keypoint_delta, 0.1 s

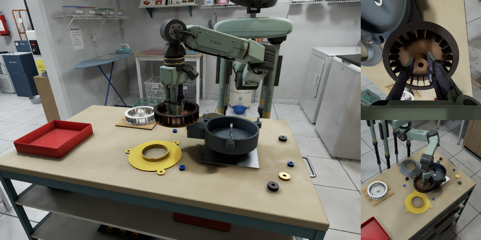R -22 273 682, 0 100 1, -63 1 -78, 27. Base. Camera 456, -1 42 91, 100 3 0

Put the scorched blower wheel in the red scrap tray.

R448514498494501489505500507 B500500500
